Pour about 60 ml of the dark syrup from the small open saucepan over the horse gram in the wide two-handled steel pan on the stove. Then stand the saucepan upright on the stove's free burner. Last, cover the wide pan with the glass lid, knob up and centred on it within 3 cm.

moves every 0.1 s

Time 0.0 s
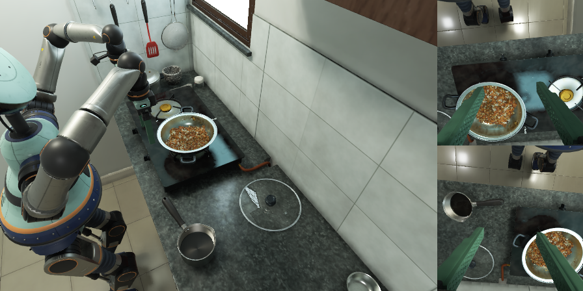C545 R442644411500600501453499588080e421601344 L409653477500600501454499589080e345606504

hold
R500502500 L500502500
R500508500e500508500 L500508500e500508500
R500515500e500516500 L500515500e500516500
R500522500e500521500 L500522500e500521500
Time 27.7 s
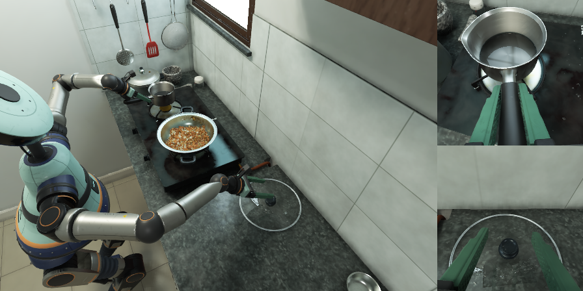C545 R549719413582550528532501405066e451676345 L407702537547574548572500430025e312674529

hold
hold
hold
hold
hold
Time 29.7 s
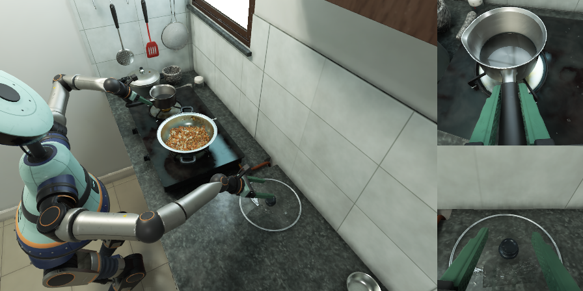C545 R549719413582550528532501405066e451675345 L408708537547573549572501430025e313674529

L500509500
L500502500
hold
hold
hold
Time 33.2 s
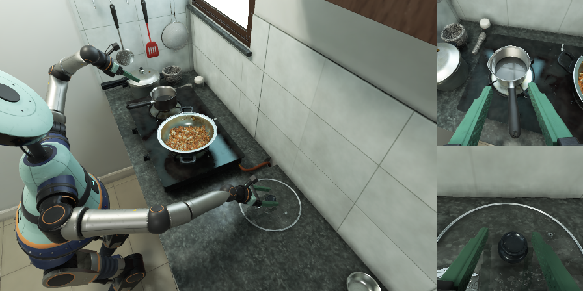C545 R557738416582550528532500405066e452690359 L400666529547574549572500431054e317659525

hold
hold
hold
hold
hold
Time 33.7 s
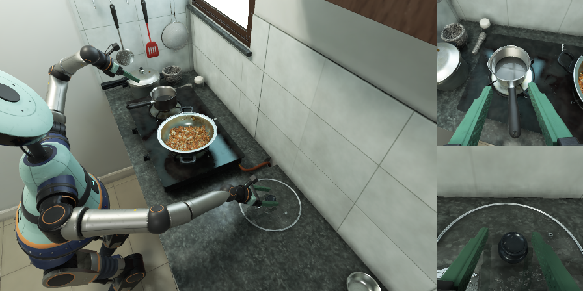C545 R557738416582550528532500405066e452690359 L400666529547574549572500431054e317659525

hold
hold
hold
hold
hold
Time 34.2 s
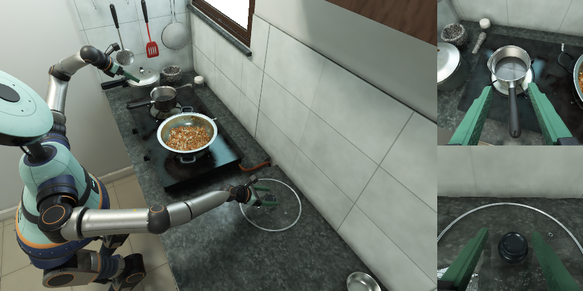C545 R557738416582550528532500405066e452690359 L400666529547574549572500431054e317659525

hold
hold
hold
hold
hold
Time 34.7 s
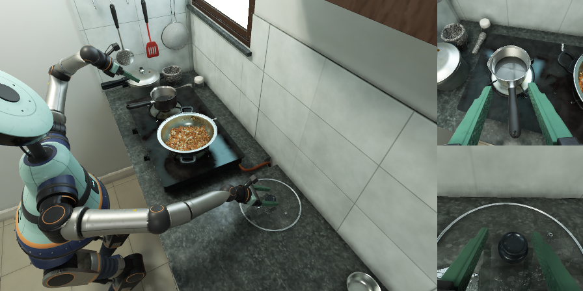C545 R557738416582550528532500405066e452690359 L400666529547574549572500431054e317659525

hold
hold
hold
hold
hold
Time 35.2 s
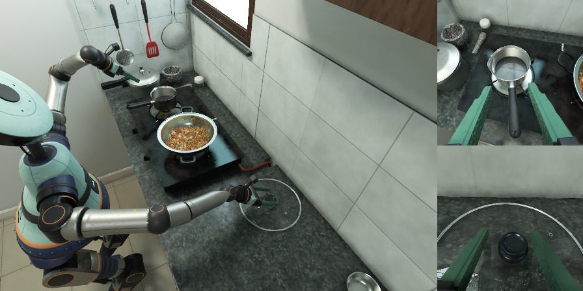C545 R557738416582550528532500405066e452690359 L400666529547574549572500431054e317659525

hold
hold
hold
hold
hold
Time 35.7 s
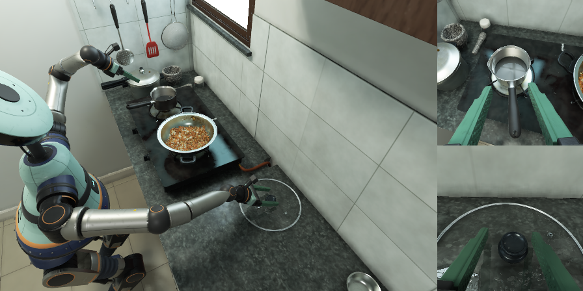C545 R557738416582550528532500405066e452690359 L400666529547574549572500431054e317659525

hold
hold
hold
hold
hold
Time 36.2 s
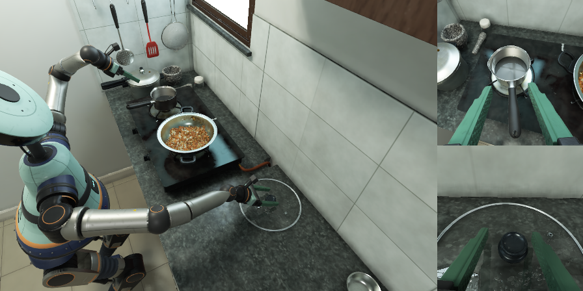C545 R557738416582550528532500405066e452690359 L400666529547574549572500431054e317659525

hold
hold
hold
hold
hold
